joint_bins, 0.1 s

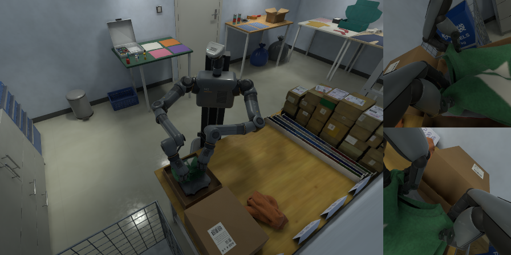R joints 65 48 -54 75 84 -58 -10, 724 -160 121, 0 0 -100, 72 70 0, 0, tips 15 32 123, 24 49 124, 6 49 125, -13 48 121. L joints 61 26 -57 92 38 -75 50, 637 -58 120, 0 0 -100, -94 35 0, 2, tips 19 -41 122, 25 -64 124, 6 -56 126, -13 -54 121. Torso joints 550. Base. Camera 1355 -42 1103, -73 -8 -68, -10 99 0

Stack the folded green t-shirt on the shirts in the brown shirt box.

127 124 127 123 126 131 128 1 128 128 128 128 128 128 128 128 128 128 128 128 126 128 127 124 128 133 124 0 128 128 128 128 128 128 128 128 128 128 128 128 128 128 128 128
